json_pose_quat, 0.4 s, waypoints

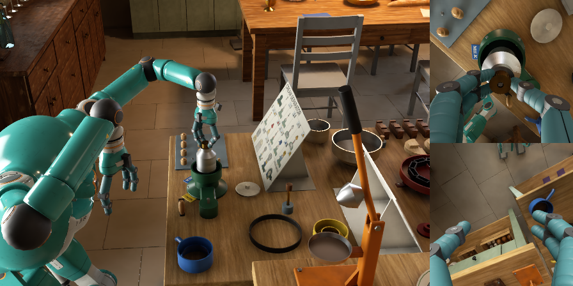R 357 -203 1114, 0 1 -100, 17 99 1, 86, tips 0 -53 145, 12 51 147, -12 51 147. L 449 373 945, -2 0 -100, 87 -50 -2, 19, tips 0 19 145, 12 -17 146, -12 -17 146. Base. Camera 808 -1148 1871, -18 84 -51, 98 20 -2
{"right": {"position": [0.357, -0.203, 1.114], "rotation": [0.002, 0.086, 0.996, 0.006], "gripper": 0.086, "thumb": [0.000, -0.053, 0.145], "index": [0.012, 0.051, 0.147], "middle": [-0.012, 0.051, 0.147]}, "left": {"position": [0.449, 0.373, 0.945], "rotation": [0.005, -0.865, -0.502, 0.010], "gripper": 0.019, "thumb": [0.000, 0.019, 0.145], "index": [0.012, -0.017, 0.146], "middle": [-0.012, -0.017, 0.146]}, "base": [0.000, 0.000, 0.000]}

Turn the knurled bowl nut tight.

{"right": {"position": [0.357, -0.203, 1.113], "gripper": 0.087, "index": [0.012, 0.052, 0.147]}, "left": {"position": [0.448, 0.370, 0.945], "rotation": [0.002, -0.998, -0.061, 0.004], "gripper": 0.005, "thumb": [0.000, -0.008, 0.131], "index": [0.012, 0.006, 0.136], "middle": [-0.012, 0.005, 0.137]}}
